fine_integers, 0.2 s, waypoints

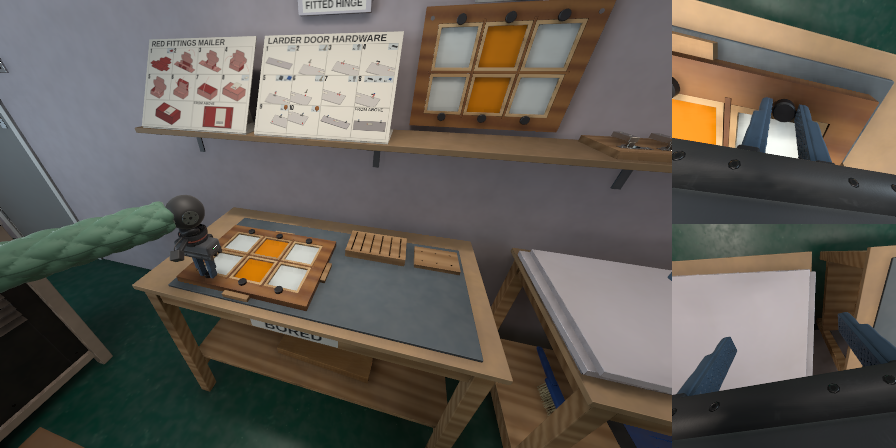R 485 -559 287, 0 0 -100, 0 100 0, 110. L 658 449 43, 0 0 -100, 17 99 0, 26. Base. Head 6 32. Camera 146 9 565, 84 9 -54, 10 -99 0
48463,-55910,28666,2,-31398,-5,11000,65846,44931,4257,2606,31268,14,2580,0,0,0,1032,5589

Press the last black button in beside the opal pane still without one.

48460,-55905,28662,3,-31400,-22,11000,65826,44915,4326,2613,31268,-81,4464,0,5,-1,1032,5589
